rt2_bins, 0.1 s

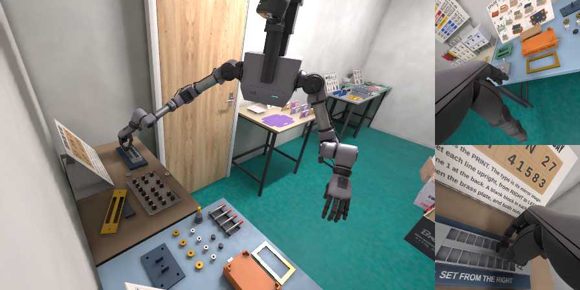R 375 -750 72, 1 0 -100, 71 -71 1, 4, tips 14 33 124, 21 58 125, 5 45 63, -12 42 57, -28 39 51. L 487 386 198, 0 0 -100, -100 0 0, 96, tips 15 12 123, 26 -105 124, 5 -106 125, -16 -106 122, -40 -102 103. Base. Camera 1214 162 795, -81 -29 -51, -38 92 8

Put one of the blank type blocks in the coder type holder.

0 129 125 128 128 128 126 255 129 129 128 128 128 128 128 128 128 128 129 127 128 129 128 128 128 128 128 128 128 0 128 128 128 128 128 128 128 128 128 128 128 128 128 128 128 128 128 128
